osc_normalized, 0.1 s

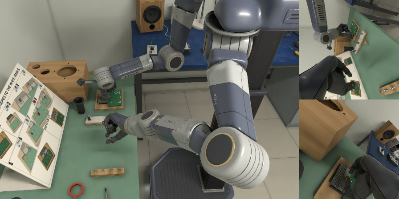R 464 -156 27, 0 0 -100, 6 -100 0, 9, tips 18 30 106, 18 64 108, 6 44 74, -10 39 64, -21 39 59. L 417 194 151, 67 13 -73, -18 98 1, 4, tips 15 -33 125, 16 -60 125, 6 -44 74, -10 -40 66, -21 -39 59. Base. Camera 309 741 855, -5 -72 -69, -100 6 1

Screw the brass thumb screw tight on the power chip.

[0.009, -0.003, -0.002, -0.002, 0.005, 0.335, 0.82, 0.000, 0.000, 0.000, 0.000, 0.000, 0.000, 0.000, 0.000, 0.000, 0.000, 0.000, 0.000, 0.000, 0.000, 0.000, 0.000, 0.000, 0.000, 0.000, 0.000, 0.000, 0.91, 0.000, 0.000, 0.000, 0.000, 0.000, 0.000, 0.000, 0.000, 0.000, 0.000, 0.000, 0.000, 0.000, 0.000, 0.000, 0.000, 0.000, 0.000]
